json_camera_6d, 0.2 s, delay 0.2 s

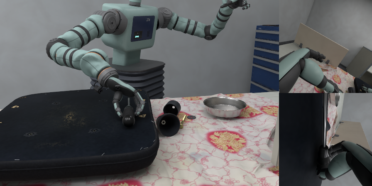R -35 60 698, 5 86 -50, 100 -4 3, 28, tips 14 23 103, 18 63 105, 4 65 105. L 413 -383 1087, -68 50 -53, -69 -21 69, 81, tips 13 10 103, 18 -89 104, 3 -89 105. Camera 354, -4 -96 -29
{"right": {"position": [-0.035, 0.060, 0.698], "rotation": [-0.002, 0.501, 0.865, 0.999, -0.043, 0.027], "gripper": 0.028, "thumb": [0.014, 0.023, 0.103], "index": [0.018, 0.063, 0.105], "middle": [0.004, 0.065, 0.105]}, "left": {"position": [0.413, -0.383, 1.087], "rotation": [-0.232, -0.841, -0.489, -0.692, -0.211, 0.691], "gripper": 0.081, "thumb": [0.013, 0.010, 0.103], "index": [0.018, -0.089, 0.104], "middle": [0.003, -0.089, 0.105]}}

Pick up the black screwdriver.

{"right": {"position": [-0.034, 0.059, 0.697], "rotation": [-0.001, 0.503, 0.864, 0.999, -0.043, 0.026], "gripper": 0.035, "thumb": [0.013, 0.017, 0.105], "index": [0.018, 0.062, 0.105], "middle": [0.004, 0.062, 0.105]}, "left": {"position": [0.413, -0.384, 1.088], "rotation": [-0.232, -0.842, -0.488, -0.692, -0.210, 0.691], "gripper": 0.081, "thumb": [0.013, 0.010, 0.103], "index": [0.018, -0.089, 0.104], "middle": [0.003, -0.089, 0.105]}}
